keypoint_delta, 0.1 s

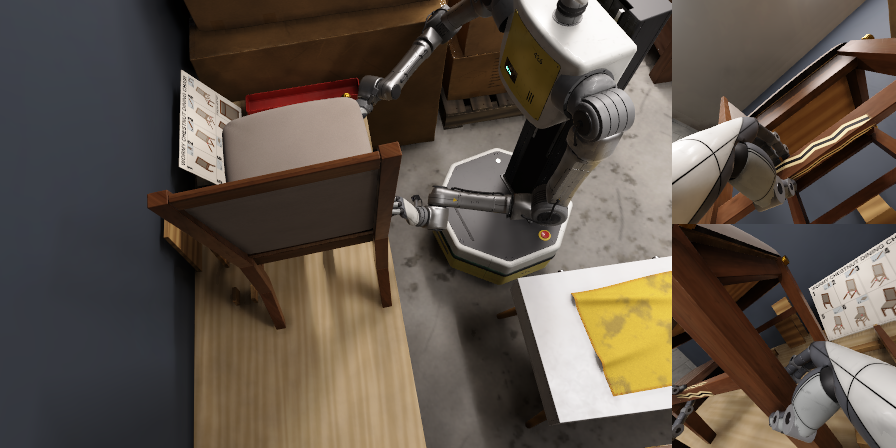R -78 1417 953, 17 37 -91, -98 0 -18, 36, tips 14 25 134, 25 77 135, 7 77 135, -12 47 60. L -26 1365 689, -98 1 -19, 1 100 0, 21, tips 16 -35 133, 26 -72 135, 6 -73 135, -11 -73 131. Base. Camera 1598, -9 90 43, 100 10 0

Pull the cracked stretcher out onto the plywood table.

R497500507488500498517500503t505546480i498475492m499475490r500499500 L500500500500485500501515500t505458477i496526490m499515494r500506498 B500500500
